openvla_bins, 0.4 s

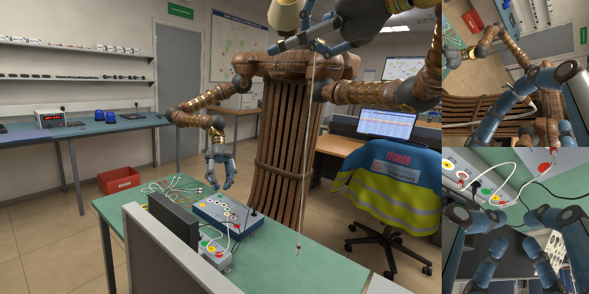R 3 162 953, 8 95 -30, 83 -23 -52, 38, tips 0 -29 179, 28 0 178, 0 28 179, -28 0 179. L 199 -276 547, -55 -8 83, -43 -83 -36, 3, tips 0 11 162, 116 0 176, -2 -12 162, -116 0 177. Base. Camera 661, 5 -95 -30

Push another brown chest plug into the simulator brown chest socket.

128 128 128 128 128 128 49 128 128 128 128 128 128 128 128 128 128 128 128 128 128 128 128 128 128 0 128 128 128 128 128 128 128 128 128 128 128 128 128 128 128
